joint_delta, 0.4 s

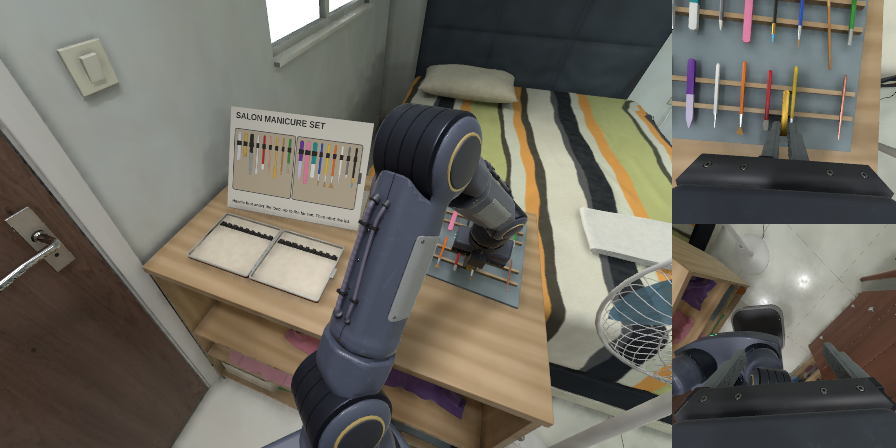R joints 24 -25 26 104 -9 98 -2, 241 -260 322, 0 0 -100, 0 -100 0, 110. L joints 3 26 -18 101 -31 35 44, 491 392 57, 23 19 -95, 65 -76 0, 11. Torso joints 443. Base. Head 67 44. Camera 3 76 660, 28 66 -70, 92 -39 0

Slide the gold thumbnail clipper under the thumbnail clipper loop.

L597389486601515462376489 B500500500
